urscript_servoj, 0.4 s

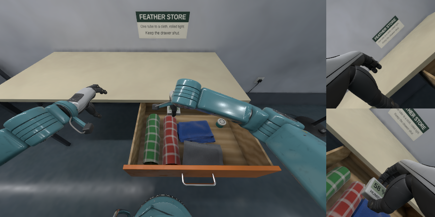R joints 74 21 -69 115 30 -102 74, 517 -46 883, 4 0 -100, 100 0 4, 40, tips 16 18 124, 21 72 125, 4 73 126. L joints 26 62 -21 144 15 -69 57, 502 263 936, 48 -2 -87, -87 5 -49, 90, tips 15 6 124, 21 -99 125, 4 -99 125. Torso joints 218. Base. Head 0 49. Camera 184 0 1269, 66 0 -75, 0 -100 0
servoj([1.2970, 0.3653, -1.1962, 2.0022, 0.5207, -1.7877, 1.2878]) # right
rq_move(149) # right
set_thumb([0.016, 0.018, 0.124]) # right
set_index([0.021, 0.072, 0.125]) # right
set_middle([0.004, 0.073, 0.126]) # right
servoj([0.4592, 1.0881, -0.3708, 2.5113, 0.2678, -1.2096, 1.0017]) # left
rq_move(15) # left
set_thumb([0.015, 0.006, 0.124]) # left
set_index([0.021, -0.099, 0.125]) # left
set_middle([0.004, -0.099, 0.125]) # left
set_torso([0.218])
set_base([0.000, 0.000, 0.0000])
set_head([0.0022, 0.8512])

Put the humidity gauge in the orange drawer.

servoj([1.2980, 0.3625, -1.1971, 2.0008, 0.5203, -1.7895, 1.2882]) # right
rq_move(189) # right
set_thumb([0.016, 0.034, 0.121]) # right
set_index([0.020, 0.062, 0.123]) # right
set_middle([0.004, 0.067, 0.124]) # right
servoj([0.4549, 1.0921, -0.3672, 2.5108, 0.2689, -1.2051, 1.0040]) # left
set_base([-0.011, -0.125, -0.0016])
